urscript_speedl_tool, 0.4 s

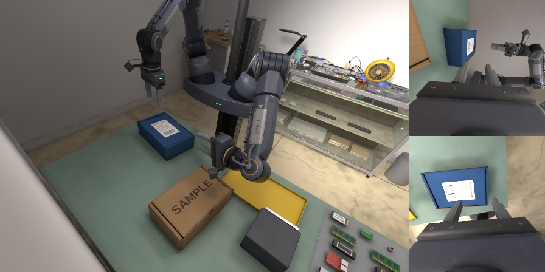R -174 398 716, 0 100 -1, -68 0 73, 70. L 29 432 500, -67 22 71, -15 -98 16, 40. Base. Camera 1405, 6 63 77, 100 -10 0

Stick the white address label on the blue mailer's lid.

halt
